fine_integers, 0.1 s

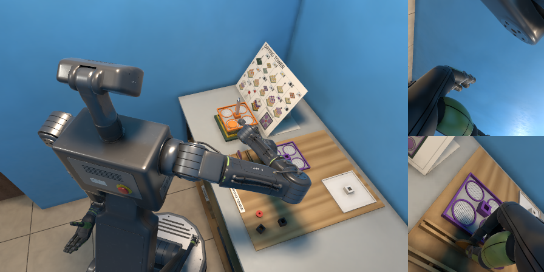R 385 -435 853, -7 -5 -100, 56 -83 0, 0, tips 15 37 125, 16 53 126, 6 43 74, -10 40 66, -21 39 60. L -145 284 701, -64 16 75, 77 15 62, 96, tips 15 12 123, 21 -106 124, 4 -106 125, -13 -107 122, -28 -104 102. Base. Camera -364 -386 1854, 61 19 -77, 29 -96 -1
38522,-43458,85279,29755,9053,-1296,0,1473,3725,12475,1632,5320,12588,629,4321,7446,-983,3985,6571,-2146,3906,5955,-14454,28389,70075,3762,-6936,-14073,9600,1508,1200,12308,2109,-10565,12424,398,-10619,12530,-1253,-10691,12154,-2813,-10438,10221,0,0,0

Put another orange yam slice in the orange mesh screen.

38489,-43437,86000,29758,9040,-1290,47,1576,4618,12119,1833,4166,12191,629,4321,7195,-983,4035,6321,-2096,3906,5705,-14441,28379,70081,3746,-6924,-14072,9600,1507,1200,12308,2109,-10564,12424,398,-10618,12530,-1253,-10691,12154,-2813,-10437,10222,2,1,2
